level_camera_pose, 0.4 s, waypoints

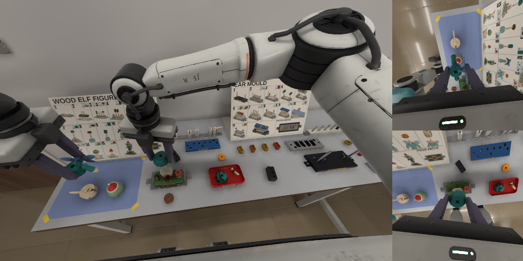R -116 383 224, 0 100 0, 99 0 -14, 55. L -346 350 175, 0 100 0, -12 0 99, 48. Base. Head -5 48. Camera 1316, 0 74 67, 100 0 0
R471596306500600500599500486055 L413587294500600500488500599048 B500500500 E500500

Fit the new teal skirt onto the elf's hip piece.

R471603306500600500599500486045 L413587294500600500488500599008
